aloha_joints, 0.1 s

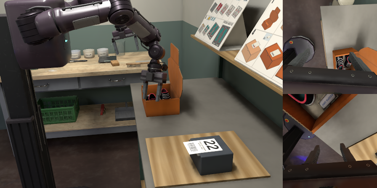R joints 101 -3 -129 70 -74 29 -76, 489 -66 974, -19 -24 -95, 81 -59 -1, 57. L joints 143 77 -135 127 -82 5 -143, 406 329 1115, 19 0 -98, 97 -17 19, 110. Torso joints 833. Base. Camera 363 -1213 1449, 7 93 -37, 99 -9 -5
[2.501, 1.344, -2.350, 2.224, -1.434, 0.084, -2.488, 1.00, 1.769, -0.044, -2.250, 1.229, -1.292, 0.507, -1.330, 0.52, 0.833, 0.000, 0.000, 0.000]

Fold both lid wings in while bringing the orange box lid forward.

[2.458, 1.280, -2.342, 2.174, -1.389, 0.101, -2.395, 0.87, 1.792, 0.022, -2.238, 1.269, -1.251, 0.499, -1.380, 0.43, 0.833, 0.000, 0.000, -0.001]
